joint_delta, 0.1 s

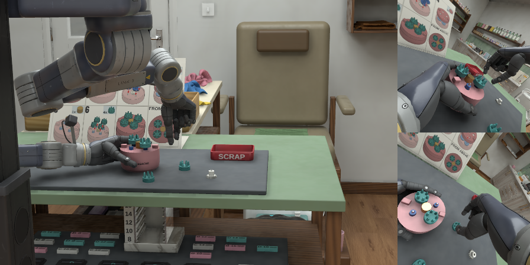R joints -49 67 89 104 -39 -69 -47, 536 -240 101, 5 1 -100, 98 -17 5, 17, tips 15 25 125, 15 69 126, 6 43 74, -10 40 67, -21 39 60. L joints 5 27 -44 59 117 -29 -31, 537 -149 51, -11 -96 -26, -97 17 -19, 96, tips 15 10 124, 21 -110 121, 4 -105 126, -12 -103 123, -28 -101 104. Torso joints 618. Base. Camera -1136 -505 485, 97 12 -22, 12 -99 -1

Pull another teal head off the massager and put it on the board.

R440533492508388554642501t500499500i500500500m500500500r500500499l500500500 L500501497497498501508491t499486503i497505501m500510501r502505501l500499500 B500500500
